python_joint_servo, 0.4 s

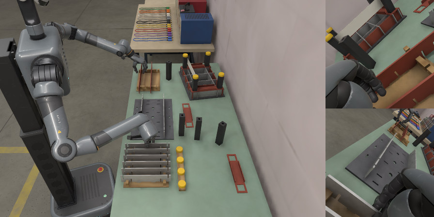R joints -5 43 -8 107 73 -73 -60, 440 -291 60, 0 0 -100, 31 95 0, 0, tips 16 38 123, 24 53 125, 6 54 124, -13 54 121. L joints 19 70 -43 94 61 -32 11, 579 381 84, 0 0 -100, -95 32 0, 30, tips 17 -24 124, 26 -70 125, 6 -70 125, -15 -70 121. Torso joints 785. Base. Camera 239 -1153 1044, 24 73 -64, 95 -32 -1
right.servo_j([-0.090, 0.759, -0.138, 1.873, 1.279, -1.266, -1.046])
right.gripper.move(0.000)
right.move_thumb(0.016, 0.038, 0.123)
right.move_index(0.024, 0.053, 0.125)
right.move_middle(0.006, 0.054, 0.124)
right.move_ring(-0.013, 0.054, 0.121)
left.servo_j([0.331, 1.214, -0.757, 1.646, 1.069, -0.554, 0.187])
left.gripper.move(0.030)
left.move_thumb(0.017, -0.024, 0.124)
left.move_index(0.026, -0.070, 0.125)
left.move_middle(0.006, -0.070, 0.125)
left.move_ring(-0.015, -0.070, 0.121)
torso.move(0.785)
base.move(0.000, 0.000, 0.000)

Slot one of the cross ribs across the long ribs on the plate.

right.servo_j([-0.100, 0.769, -0.090, 1.941, 1.288, -1.318, -0.999])
right.move_thumb(0.020, 0.061, 0.113)
right.move_index(0.023, 0.038, 0.118)
right.move_middle(0.006, 0.046, 0.121)
right.move_ring(-0.013, 0.051, 0.120)
left.servo_j([0.329, 1.215, -0.756, 1.648, 1.069, -0.552, 0.188])
left.move_thumb(0.017, -0.023, 0.124)
left.move_index(0.026, -0.071, 0.125)
left.move_ring(-0.015, -0.070, 0.120)
